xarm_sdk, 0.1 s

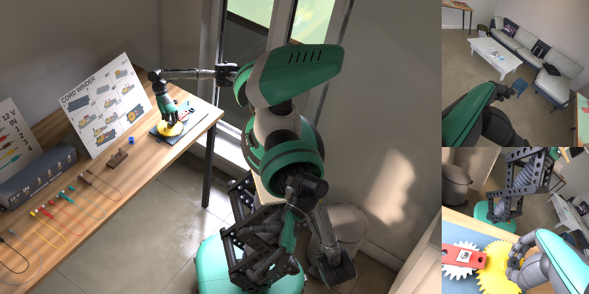R 308 -514 65, 1 3 -100, -43 90 2, 17, tips 15 30 124, 24 61 125, 6 63 125, -10 43 56, -22 42 51. L 221 502 569, 85 -1 -53, 8 -98 15, 96, tips 15 12 123, 21 -106 124, 4 -106 125, -13 -107 122, -28 -104 102. Base. Camera 496 1119 1613, -18 -67 -72, -98 18 8
right.set_servo_cartesian([308.3, -513.6, 64.7, 178.8, 1.3, -154.4])
right.set_gripper_position(150)
right.move_thumb(15.4, 30.3, 124.2)
right.move_index(23.7, 61.4, 125.4)
right.move_middle(6.1, 63.1, 125.5)
right.move_ring(-9.8, 43.2, 56.0)
right.move_little(-21.8, 41.7, 50.7)
left.set_servo_cartesian([221.4, 502.5, 568.8, 163.9, -56.4, 18.2])
left.set_gripper_position(850)
left.move_thumb(15.1, 12.0, 123.1)
left.move_index(21.1, -105.6, 124.2)
left.move_middle(4.0, -106.2, 125.3)
left.move_ring(-12.6, -106.9, 121.5)
left.move_little(-28.1, -104.4, 102.2)
base.move(0.0, 0.0, 0.0)

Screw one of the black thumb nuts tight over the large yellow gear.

right.set_servo_cartesian([307.8, -514.4, 64.5, 178.8, 1.3, -167.3])
right.set_gripper_position(18)
right.move_thumb(17.4, 47.9, 118.4)
right.move_index(22.2, 54.3, 123.4)
right.move_middle(5.8, 54.0, 121.8)
right.move_ring(-9.9, 43.4, 55.9)
right.move_little(-21.4, 41.7, 50.5)
left.set_servo_cartesian([221.5, 502.0, 569.0, 163.9, -56.4, 18.1])
base.move(0.0, 0.3, 0.0)
